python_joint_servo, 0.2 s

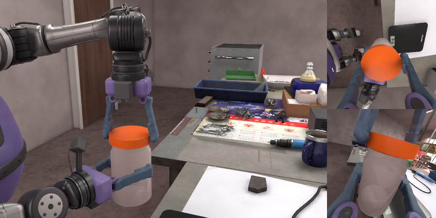R joints 50 28 -80 96 -153 -6 -153, 494 87 930, 34 94 0, 94 -34 0, 85. L joints 102 24 -97 92 101 -87 167, 495 90 1003, 0 0 -100, 99 17 0, 89. Torso joints 226. Camera 774 -462 1240, -33 90 -28, 94 34 0
right.servo_j([0.880, 0.480, -1.399, 1.674, -2.672, -0.111, -2.662])
right.gripper.move(0.085)
left.servo_j([1.780, 0.424, -1.700, 1.611, 1.761, -1.520, 2.913])
left.gripper.move(0.089)
torso.move(0.226)

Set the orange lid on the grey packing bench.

right.gripper.move(0.076)
left.servo_j([1.795, 0.434, -1.705, 1.609, 1.774, -1.524, 2.896])
left.gripper.move(0.080)
